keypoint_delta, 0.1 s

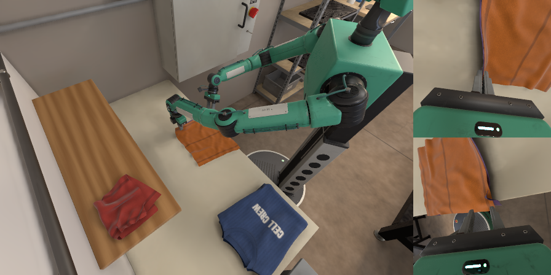R 72 949 898, -7 87 -49, -56 37 75, 37. L -111 945 747, 10 99 -2, 62 -8 -78, 3. Base. Camera 1776, 4 81 58, 100 -5 0

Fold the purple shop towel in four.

R507509527497475472495490473 L500500500497501503503500496 B500500500
